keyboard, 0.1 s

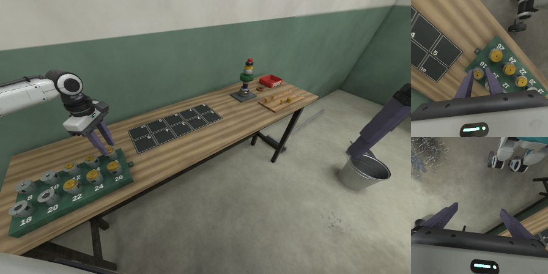R 361 224 179, 0 100 0, -98 0 21, 128. L -380 439 395, 0 100 0, -9 0 -100, 36. Base. Camera 549, 0 70 72, 100 0 0

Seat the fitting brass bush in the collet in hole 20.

L> d7 r1 s7
